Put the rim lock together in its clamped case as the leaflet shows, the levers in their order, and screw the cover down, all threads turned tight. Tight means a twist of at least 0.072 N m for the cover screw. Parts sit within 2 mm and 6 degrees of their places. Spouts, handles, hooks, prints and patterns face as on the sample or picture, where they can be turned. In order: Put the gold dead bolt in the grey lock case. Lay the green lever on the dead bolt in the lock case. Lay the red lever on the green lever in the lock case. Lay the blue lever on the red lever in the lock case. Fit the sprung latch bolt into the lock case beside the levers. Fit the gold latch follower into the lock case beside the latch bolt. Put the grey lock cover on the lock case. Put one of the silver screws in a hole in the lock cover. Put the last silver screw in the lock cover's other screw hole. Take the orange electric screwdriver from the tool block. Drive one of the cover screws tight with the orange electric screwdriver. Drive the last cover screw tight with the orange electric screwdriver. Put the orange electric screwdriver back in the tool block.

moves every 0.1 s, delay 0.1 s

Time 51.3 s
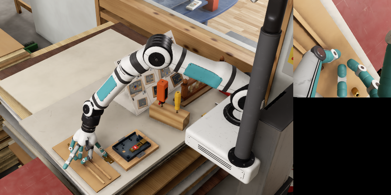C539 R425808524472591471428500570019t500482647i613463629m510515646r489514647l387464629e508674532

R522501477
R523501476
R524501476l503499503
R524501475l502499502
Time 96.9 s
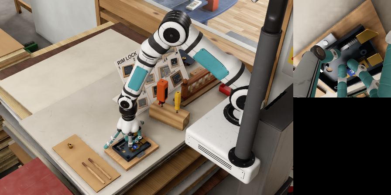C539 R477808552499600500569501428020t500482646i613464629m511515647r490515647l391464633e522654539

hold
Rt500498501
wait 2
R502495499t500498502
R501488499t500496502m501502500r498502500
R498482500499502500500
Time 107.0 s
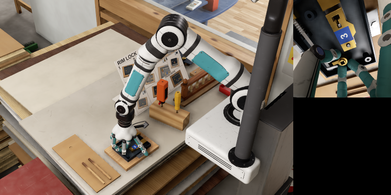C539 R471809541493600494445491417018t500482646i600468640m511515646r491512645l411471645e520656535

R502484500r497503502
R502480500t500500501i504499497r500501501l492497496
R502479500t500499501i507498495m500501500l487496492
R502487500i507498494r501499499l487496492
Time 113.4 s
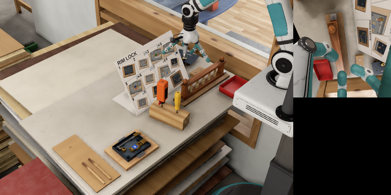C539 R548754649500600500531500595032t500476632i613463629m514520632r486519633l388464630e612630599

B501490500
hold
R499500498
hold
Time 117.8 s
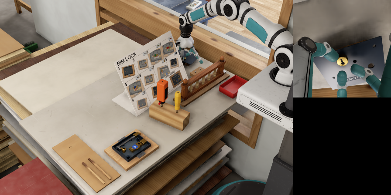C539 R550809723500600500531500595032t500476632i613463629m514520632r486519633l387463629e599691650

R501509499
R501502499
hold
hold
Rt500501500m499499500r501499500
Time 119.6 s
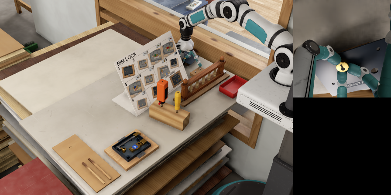C539 R551812723499600501531500595017t500483631i606465635m510513632r491513631l395466636e599694651

R501485500t500514489i494502504m492488490l506502504
R504480503i494502504l504501502
R508480504
R514481508i494502503
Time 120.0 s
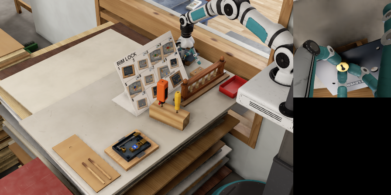C539 R552807723499600500531500595017t500484631i599468640m510514632r491513632l404469642e599690651

R516483510
R512479508
R505471502i495502502
R501456499
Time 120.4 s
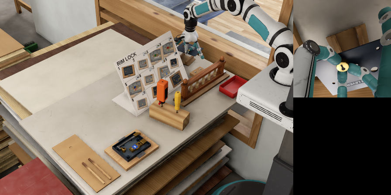C539 R557799727499600500531500595017t500484631i593470643m510514632r491513632l405469643e603686651

R501444497500499499500
R507440488500498499500
R513444476500497500500
R520452463500495500500
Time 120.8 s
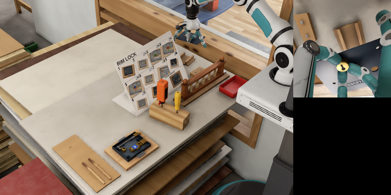C539 R558777724500600500529500596016t500484632i589471645m510514632r491513632l406469643e606671647

R524461453500493500500
R525470446500492500500
R525476443500492499500
R525480441500491499500
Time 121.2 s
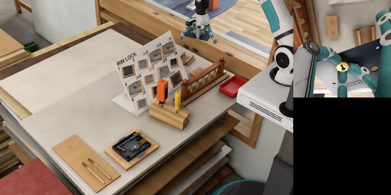C539 R568762704499600501520500598016t500484632i589471645m510514632r491513632l406469643e614647632

R523483440500491500500
R521485438499490500500
R519487437499490499500
R516489437499490499500
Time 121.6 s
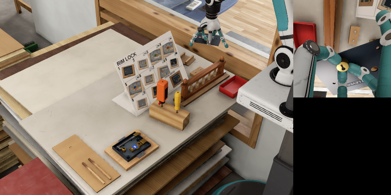C539 R578755679499600501506499600016t500484632i589471645m510514632r491513632l406469643e623632614

R513491436500489500500
R509493435500488500500
R506494434499488500500
R501495434499488500500
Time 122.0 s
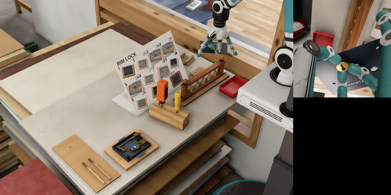C539 R582752651500600501489499599016t500484632i589471645m510514632r491513632l406469643e632623595

R497497434499488500500
R492499435499488500500
R487500437499488500500
R481502438499487500500
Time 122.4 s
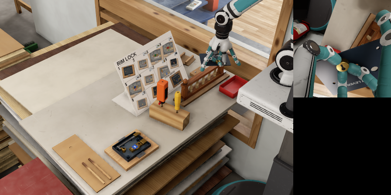C539 R581752624500600500472500596016t500484632i589471645m510514632r491513632l406469643e642621582

R476503440499487500500
R471505442499487501500
R467506444499488501500
R462508447499488501500t500513490m491488489
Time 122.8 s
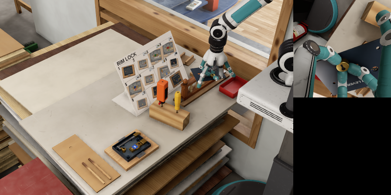C539 R569754595500600500453500588016t500484632i589471645m510514632r491513632l406469643e640621580

R458509451499488501500
R455511454499488501500
R453512456499489501500
R450513459499489501500
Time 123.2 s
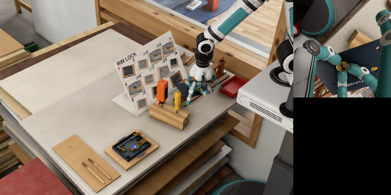C539 R553758578500600500440500580016t500484632i589471645m510514632r491513632l406469643e627623579

R448514461499489501500
R447516464500490501500
R446517467500490501500
R445519470499491501500
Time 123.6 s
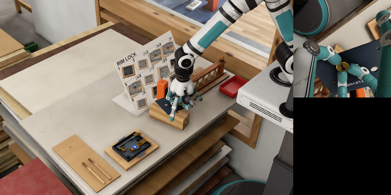C539 R531765561500600500429500570016t500484632i589471645m510514632r491513632l406469643e607630573

R445521472499491501500
R445524473500491501500
R446528475500492501500
R448533478500493501500
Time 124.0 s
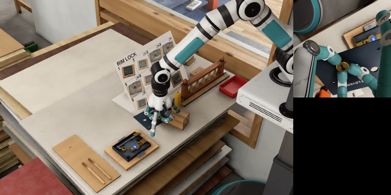C539 R508775549501600500420501560016t500484632i589471645m510514632r491513632l406469643e587645566

R452538482500493502500
R464545487500494502500
R477550491
R489544495
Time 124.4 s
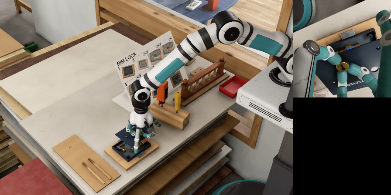C539 R490792542501600500415501553016t500484632i589471645m510514632r491513632l406469643e572666561

R497532498
R501516500
hold
R501498500500499501500
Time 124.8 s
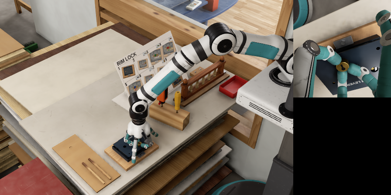C539 R488804542500600500415500553016t500484632i589471645m510514632r491513632l406469643e566677560

hold
R501498500500500501500
hold
R501498500
R501499501
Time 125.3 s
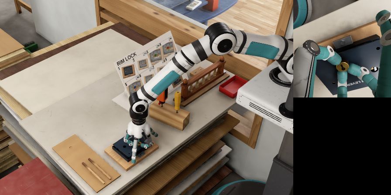C539 R488804541500600499415500552016t500484632i589471645m510514632r491513632l406469643e566677560

R499502502501500502500
R497505504502500504500
R498508503
R500508501
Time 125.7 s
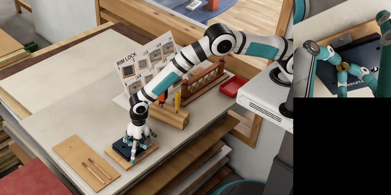C539 R487807543497600501415497552016t500484632i589471645m510514632r491513632l406469643e566679560

R502507500
R502504500
R502501500
hold
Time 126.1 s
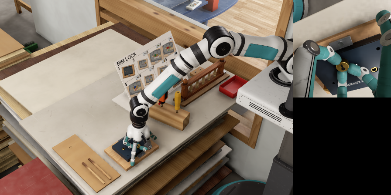C539 R487809543497600501415497552016t500484632i589471645m510514632r491513632l406469643e565680560

hold
R501500500t500507495m495493494r504494495l497499498
Rt500500501m500499500r500499500l499500500
Rt500499500m500501500r500501500
R502499500m501501500r500501500
R502499500t500499500r500501500
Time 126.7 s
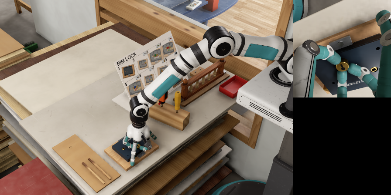C539 R487809543496600501415496552019t500482632i589471645m510515633r490514632l405469643e565681560

R502497500t500498500i502499499m501501500r499501500
R502491500t500494500i504499498m503504499r496504499l497499498
R502483500t500500501i523492485m500499499r500499499l484495488
R504475501500501500500t500506498i519494488m497495498r503495498l486495489
R509469502500502500500t500512494i509497494m493491495r507491495l492497493
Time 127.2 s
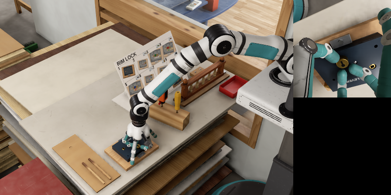C539 R487806543496600501415496552025t500479632i596469641m512517632r488516632l401468640e566678560

R521461504500506500500t500500501i506498494m500500501r500500501l493498494
R534456507499511500500t500498502m501501501r499502501
R546458510499516500500t500501500i502499499m499499500r501499500l499500499
R553463513500519499500t500500502i503499498m500500502r499501502l499499499
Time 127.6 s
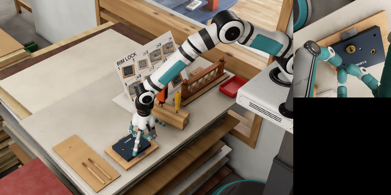C539 R497789545496600500421496562016t500484631i611464630m510513631r491512631l388464630e577656563

R557469515500520499500t500501500i501500500m499499500r500499500
R558473518499521499500t500498502i501500499m501501502r499502502l498499498
R559477521499523499500
R559479524499524499500
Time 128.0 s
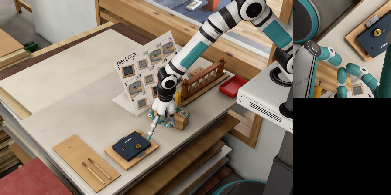C539 R517778551496600501440497580014t500485632i612464630m509512632r491512632l387463629e590642566

R558482527500525499500l498500498
R557483530500526499500
R555485534499527499500
R553487538499528500500l497499497
